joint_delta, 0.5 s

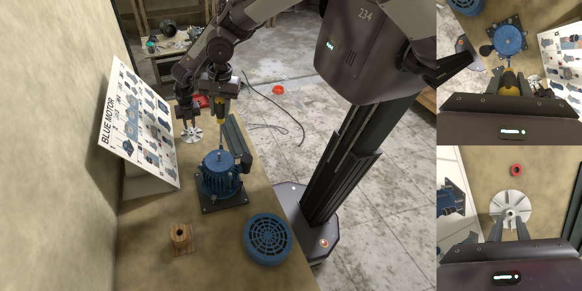R joints 75 36 -122 58 -48 9 30, 535 -337 65, 1 0 -100, -100 1 -1, 26. L joints 128 -8 -128 94 -46 34 -107, 450 -60 355, 2 2 -100, 88 -48 1, 33. Torso joints 911. Base. Camera 577 473 821, -14 -65 -75, -97 25 -3

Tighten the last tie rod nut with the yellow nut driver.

R500501500501500500500500 L496503504498498497302467 B500500500
